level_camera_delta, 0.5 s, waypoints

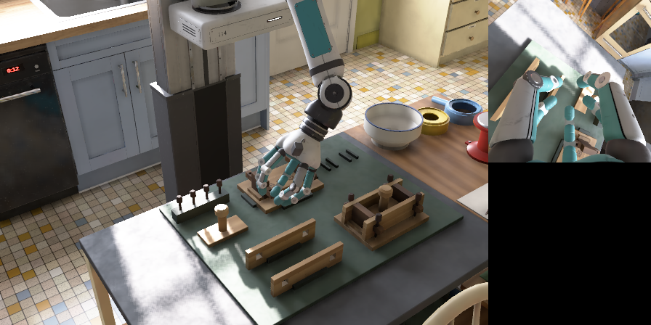R 48 748 951, -53 77 -35, -33 20 92, 48, tips 0 -32 147, 31 -10 146, 19 26 147, -19 26 147, -30 -10 147. Base. Camera 956, -1 57 82, 100 2 0

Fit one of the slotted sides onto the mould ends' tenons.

R500613500500500500499t500500499i500500500m500500500r500500500l500500500 B500500500
